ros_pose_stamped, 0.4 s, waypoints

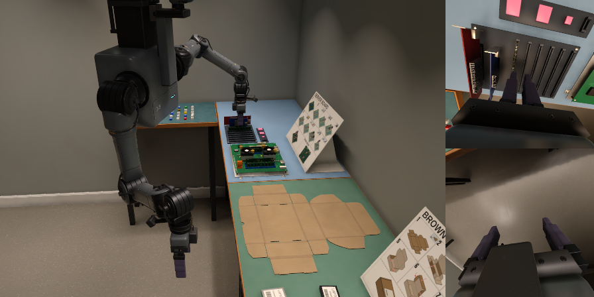R 313 -447 99, 0 0 -100, 24 -97 0, 94. L 205 712 71, 0 0 -100, 34 -94 0, 16. Base. Camera 673 -1230 897, -25 86 -45, 96 28 -1
right_pose: {position: {x: 0.3129, y: -0.4472, z: 0.0991}, orientation: {x: 0.993, y: 0.121, z: 0.001, w: 0.002}}
right_gripper: {position: 0.0940}
left_pose: {position: {x: 0.2047, y: 0.7123, z: 0.0708}, orientation: {x: 0.985, y: 0.174, z: 0.001, w: 0.001}}
left_gripper: {position: 0.0160}
base: {forward: 0.0000, left: 0.0000, turn_left: 0.000}

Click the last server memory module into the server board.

right_pose: {position: {x: 0.3130, y: -0.4479, z: 0.0990}, orientation: {x: 0.993, y: 0.117, z: 0.003, w: 0.000}}
left_pose: {position: {x: 0.1968, y: 0.7275, z: 0.0579}, orientation: {x: 0.985, y: 0.175, z: 0.002, w: 0.000}}
base: {forward: -0.0005, left: -0.0002, turn_left: 0.000}
